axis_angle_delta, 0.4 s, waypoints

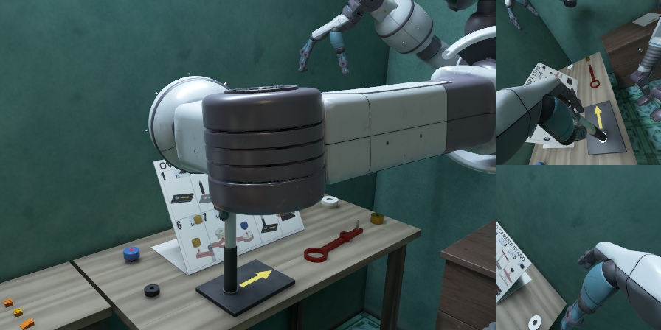R 592 -382 468, 0 0 -100, 100 0 0, 119, tips 21 -14 152, 34 130 154, 9 130 155. L 542 249 224, -2 2 -100, 0 100 2, 29, tips 21 -34 153, 34 -83 154, 9 -82 154. Camera 33 1043 627, 48 -82 -31, -86 -51 1

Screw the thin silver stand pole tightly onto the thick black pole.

right position: 0.0 0.0 0.0; rotation: -0.97 0.19 -0.15 0.1; thumb: 0.0 0.0 0.0; index: 0.0 0.0 0.0; middle: -0.1 0.0 0.0
left position: 0.0 -0.1 0.1; rotation: -0.01 -0.03 1.00 29.1; gripper: 1.9; thumb: 0.0 -0.1 0.0; index: 0.0 0.8 0.0; middle: 0.0 0.7 0.0
